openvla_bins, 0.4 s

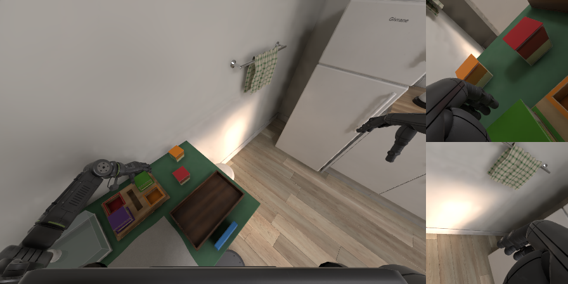R 427 2 374, 0 66 75, 0 -75 66, 81, tips 13 -10 103, 18 89 104, 3 90 105, -11 90 102, -24 88 86. L -355 172 706, -1 64 77, -72 53 -45, 77, tips 13 4 105, 18 -84 105, 3 -86 106, -11 -87 102, -24 -85 87. Base. Head 0 49. Camera 721, 0 -66 -75

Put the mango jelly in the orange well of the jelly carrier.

128 128 128 128 128 128 255 128 128 128 128 128 128 128 128 128 128 128 128 128 128 128 166 84 157 141 110 131 255 127 130 127 128 127 128 128 128 128 128 128 128 128 128 128 128 128 128 128 128
